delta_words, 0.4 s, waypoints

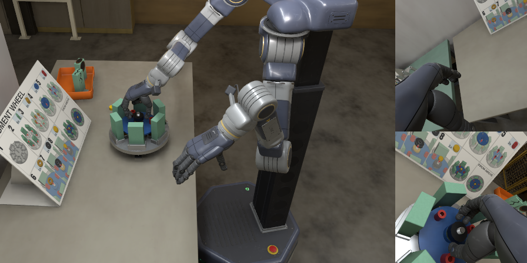R -175 862 1107, 0 100 0, -99 0 12, 43, tips 15 18 124, 24 76 126, 6 76 125, -10 42 58, -22 41 52. L 33 713 703, 0 100 0, 98 0 22, 96, tips 15 12 123, 21 -106 124, 4 -106 125, -13 -107 122, -28 -104 102. Base. Camera 987, 2 64 77, 100 -4 0

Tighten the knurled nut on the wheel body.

R right 1 up 1 away 1 ccw 50 open 2t500499500i500501500m500500500r500499508l501499506 L away 1 tipaway 0 B500500500
